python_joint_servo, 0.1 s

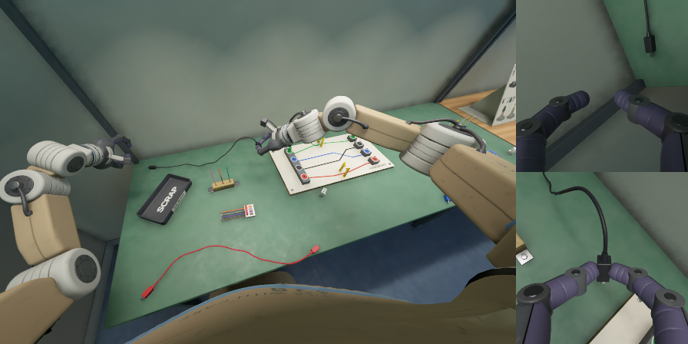R joints 70 30 -72 89 -47 -25 158, 564 -101 933, 56 44 -70, 78 -58 25, 6, tips 0 -10 145, 0 13 146. L joints 33 11 18 86 -46 -64 10, 613 371 936, 77 -4 -64, -59 32 -74, 23, tips 0 20 146, 0 -19 147. Torso joints 507. Base. Camera 96 -13 1370, 61 -11 -78, -17 -99 0
right.servo_j([1.222, 0.530, -1.264, 1.548, -0.823, -0.445, 2.758])
right.gripper.move(0.006)
right.move_thumb(0.000, -0.010, 0.145)
right.move_index(0.000, 0.013, 0.146)
left.servo_j([0.568, 0.196, 0.313, 1.500, -0.798, -1.114, 0.173])
left.gripper.move(0.023)
left.move_thumb(0.000, 0.020, 0.146)
left.move_index(0.000, -0.019, 0.147)
torso.move(0.507)
base.move(0.000, 0.000, 0.000)

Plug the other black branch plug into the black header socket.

right.servo_j([1.233, 0.466, -1.267, 1.487, -0.825, -0.430, 2.730])
right.gripper.move(0.000)
right.move_thumb(0.000, 0.013, 0.133)
right.move_index(0.000, -0.024, 0.122)
left.servo_j([0.569, 0.196, 0.314, 1.499, -0.799, -1.113, 0.173])
left.move_index(0.000, -0.020, 0.147)
base.move(0.001, -0.001, -0.034)
